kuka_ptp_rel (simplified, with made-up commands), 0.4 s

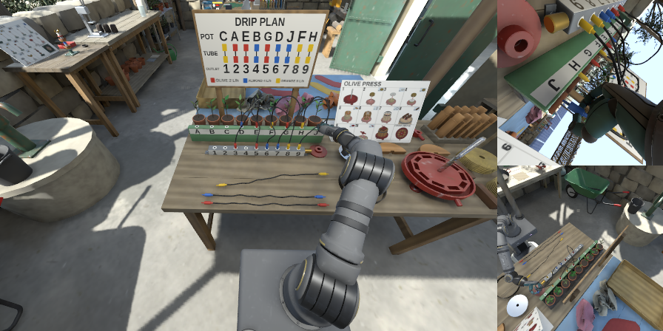R joints 26 54 -4 70 -71 -52 -30, 711 -194 977, 94 -29 -19, 30 96 -2, 1, tips 15 29 89, 16 47 91, 5 38 53. Torso joints 523. Base. Head 1 50. Camera 17 159 1491, 64 1 -77, 2 -100 0

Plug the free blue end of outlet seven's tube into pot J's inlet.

PTP_REL {A1 -1.19, A2 4.58, A3 0.57, A4 -7.07, A5 0.47, A6 0.90, A7 0.56}
GRIP(0.0)
SET_thumb({thumb_x 0.1, thumb_y -1.4, thumb_z 1.5})
